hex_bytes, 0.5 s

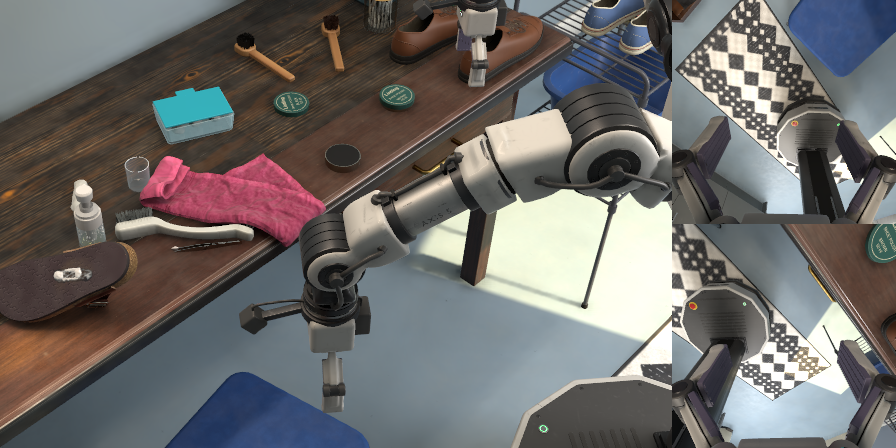R 258 1044 1490, 0 100 0, -11 0 99, 96. L 18 1044 819, 0 100 0, -11 0 99, 96. Camera 1249, 2 69 72, 100 -3 0

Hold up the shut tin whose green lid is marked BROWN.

8B297993E8008008000007D18CE8507448A68BA000
